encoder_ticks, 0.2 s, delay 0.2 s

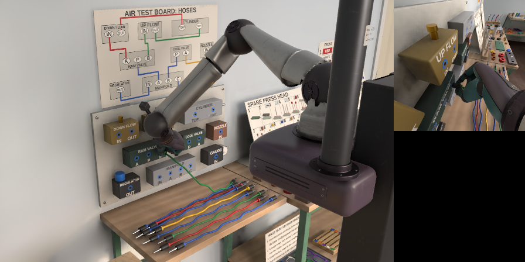R joints 12 78 44 89 64 -78 9, 635 39 1051, 58 -1 -81, -1 -100 0, 0, tips 10 37 123, 15 60 126, 6 45 63, -10 43 56, -22 42 51. Torso joints 965. Base. Camera -405 790 1604, 71 -61 -35, -66 -75 0
2187,2935,2551,3058,2779,1157,2149,0,10,37,123,15,60,126,6,45,63,-10,43,56,-22,42,51,965,0,0,2048

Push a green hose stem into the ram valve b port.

2188,2930,2551,3068,2771,1158,2158,6,11,32,123,15,64,125,6,45,63,-10,43,56,-22,42,50,965,0,0,2048
